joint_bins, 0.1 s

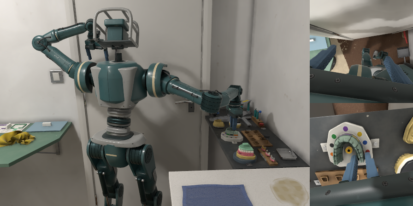R joints 111 121 -114 106 -102 88 49, 205 -589 52, 0 0 -100, 88 47 0, 18. L joints 14 126 56 130 148 -100 61, 193 221 423, 31 6 -95, -3 -100 -7, 110. Torso joints 471. Base. Camera -1253 -658 632, 90 33 -29, 33 -94 -3

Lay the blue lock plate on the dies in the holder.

128 128 130 128 129 130 128 57 128 128 128 128 128 128 128 255 128 128 128 128
